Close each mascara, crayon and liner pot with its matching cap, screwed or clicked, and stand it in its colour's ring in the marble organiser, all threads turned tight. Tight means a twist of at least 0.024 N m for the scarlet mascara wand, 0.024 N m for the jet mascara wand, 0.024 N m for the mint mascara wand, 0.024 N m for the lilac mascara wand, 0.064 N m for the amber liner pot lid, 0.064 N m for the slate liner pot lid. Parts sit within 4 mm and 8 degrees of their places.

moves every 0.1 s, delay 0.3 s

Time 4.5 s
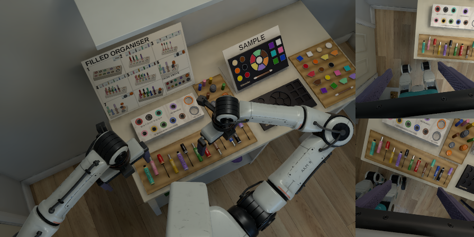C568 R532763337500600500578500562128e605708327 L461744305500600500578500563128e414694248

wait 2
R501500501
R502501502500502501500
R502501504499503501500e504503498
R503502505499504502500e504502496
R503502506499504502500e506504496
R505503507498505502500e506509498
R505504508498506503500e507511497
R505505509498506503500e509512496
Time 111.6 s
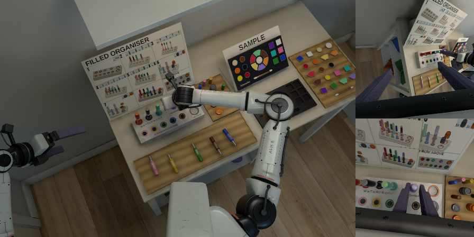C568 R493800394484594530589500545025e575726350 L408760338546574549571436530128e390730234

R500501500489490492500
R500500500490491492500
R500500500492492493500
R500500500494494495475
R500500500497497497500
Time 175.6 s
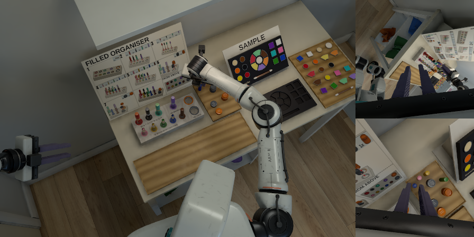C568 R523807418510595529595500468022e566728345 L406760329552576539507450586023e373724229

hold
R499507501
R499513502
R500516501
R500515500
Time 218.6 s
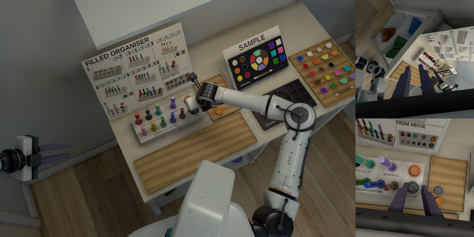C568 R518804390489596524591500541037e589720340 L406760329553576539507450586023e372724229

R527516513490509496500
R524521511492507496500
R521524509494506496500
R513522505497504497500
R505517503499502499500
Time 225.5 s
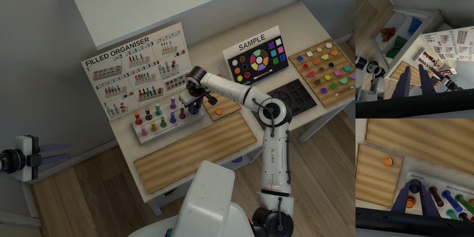C568 R516809388500600500408500461029e570717343 L406760329552576539507450586023e372724229

R500506500500555500500e501503500
R500507500499555500500
R500508500499555500500
R500509500500554500500e500505501
R500510500500554500500e502507501
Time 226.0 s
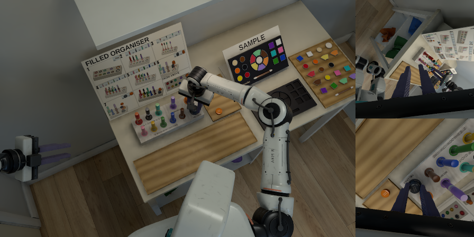C568 R516809388500600500420500560029e571718343 L406760329552576539507450586023e373724229

R500510500500553501500e499502501
R500511500499546500500
R501511499499535500500
R501511499500520500500
hold
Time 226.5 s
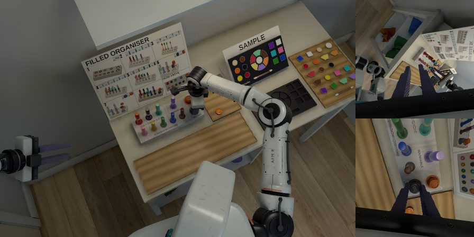C568 R516810388500600501500499600029e571718343 L406760329552576539507450586023e373724229

hold
hold
R501505499
R501501499499500499510
R501500499499500499508
hold
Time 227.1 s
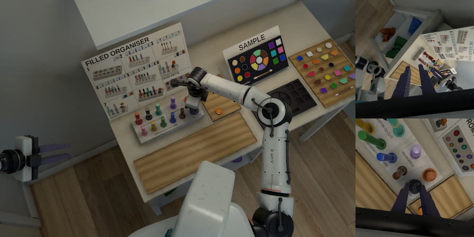C568 R516810388500600501533499594029e570717343 L406760328552576539507450586023e372724229

hold
hold
hold
R499499501500498500500
R499498501500488500500
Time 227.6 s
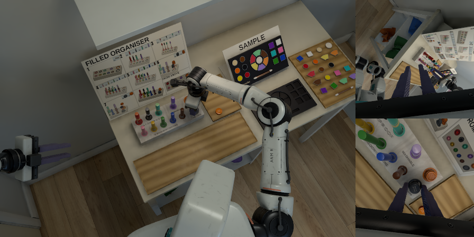C568 R516810388500600500533500594037e570716343 L406760329552576539507450586023e373724229

R500498500500476500500
R501499500500464500500
R500500500500456500500
R500500500500454500500
R500500500500453500500
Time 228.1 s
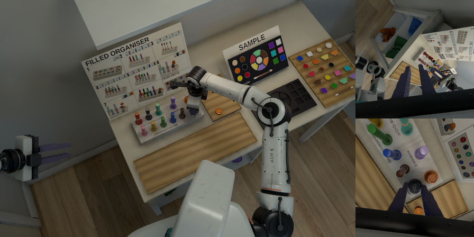C568 R516809388500600500515500599037e570717343 L406760329552576539507450586023e373724229

R500500500500453500500
R500500500500454500500
R500501500500461500500
R500501500500470500463
R500500500500483500500
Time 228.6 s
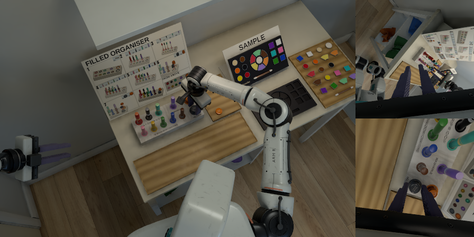C568 R516809388500600500427500568037e572721343 L406760329553576539507450586023e373724229

hold
hold
R500501500500502500500
R500504500500512500500e498499500
R500507500500524500500e497499500
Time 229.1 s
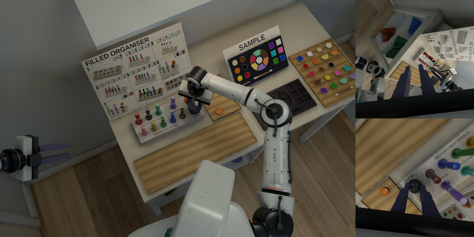C568 R516809388500600500407500536029e573722344 L406760329552576539507450586023e373724229

R500510500500536500500e496499500
R500512500499544500500
R500512500499546500500
R500512500500547500500
R501510499500548500500
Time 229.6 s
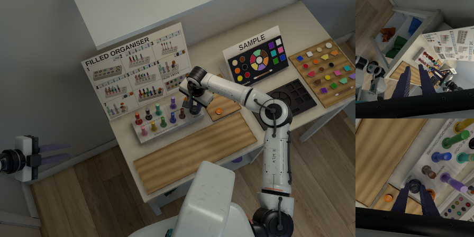C568 R516809388500600501430500572029e572720343 L406760328552576539507450586023e373724229

R501509499499546500500
R501509499499539500500
R501509499499531500500
R501509499499518500500
hold
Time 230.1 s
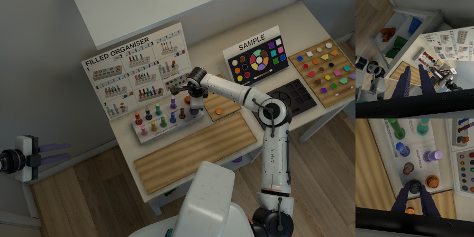C568 R515810388500600501509499600029e570718343 L406760329552576539507450586023e373724229

hold
R501504499
R501501499499500499510
R501500499499500499508
R501500499
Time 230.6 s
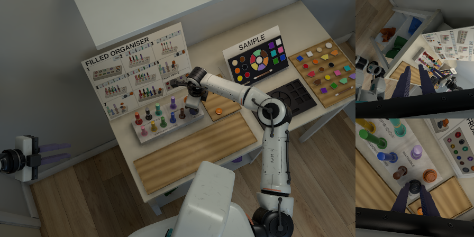C568 R516810388499600501531499595029e570718343 L406760329552576539507450586023e373724229

hold
hold
hold
R500498500
R500491500500497500500
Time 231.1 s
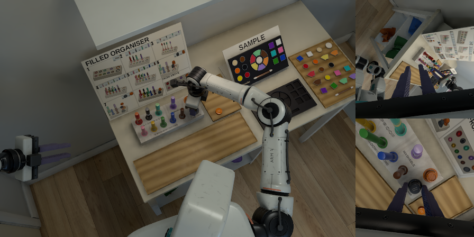C568 R516810388500600500531500595039e570718343 L406760329552576539507450586023e373724229

R501484500500491500500
R504484500500475500500
R508488501500460500500e509495498
R511492501500452500500
R513495501500448500500
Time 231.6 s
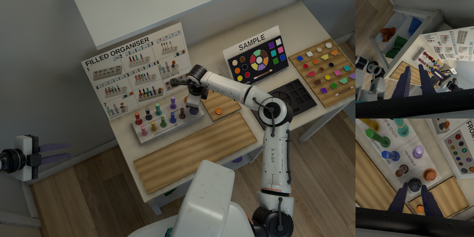C568 R516806388500600500525500597037e571716343 L406760329553576539507450586023e373724229

R515498501500447500500
R516500501500447500500
R517502501500448500500
R517504501500448500500
R517506502500448500500
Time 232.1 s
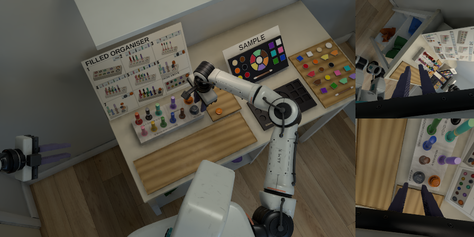C568 R522802389500600500439500579037e578716342 L406760329553576539507450586023e373724229

R517507502500448500500e511504498
R517508501500449499500e512505497
R517509501500449500500e512509498
R518512501500449500500e512510498
R516514501500450500500e511508497
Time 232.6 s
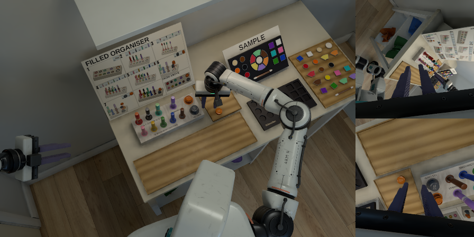C568 R532805389500600500400500491037e586719340 L406760329553576539507450586023e373724229

R514515501500456500500
R511515501500464500500
R507516501500478500500
R504515500500491500500
R502509500
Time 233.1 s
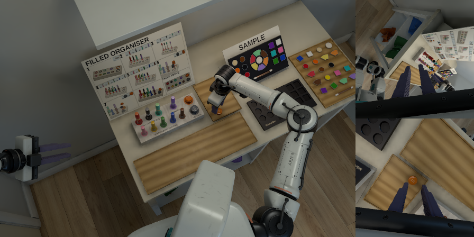C568 R541812390500600500454500411037e593725339 L406760329553576539507450586023e372724229

hold
hold
hold
R500503500
R500506500
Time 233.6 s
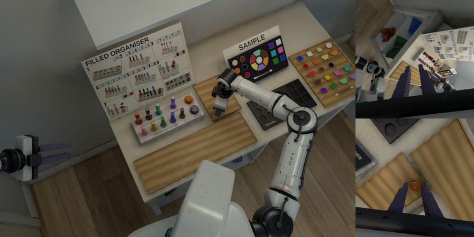C568 R543817390500600500467500406037e594727339 L406760329552576539507450586023e373724229

R500508500
R500507499
R500505499
R500504500500499500463
hold
hold
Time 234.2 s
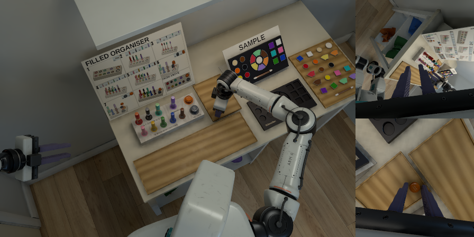C568 R543820390500600500467500406037e593729339 L406760329552576539507450586023e373724229

hold
hold
hold
R499499500
R499492500500497500500
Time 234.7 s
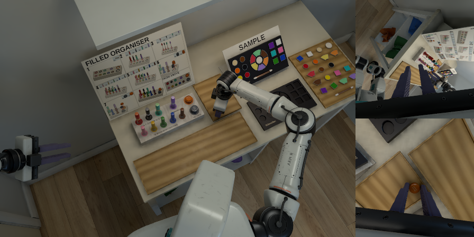C568 R543821390500600500468500405028e593729339 L406760329552576539507450586023e373724229

R497483501500491500500
R491477503500478500500
R483476505500465500500
R475477508500456500500
R470480510500451500500e471494509
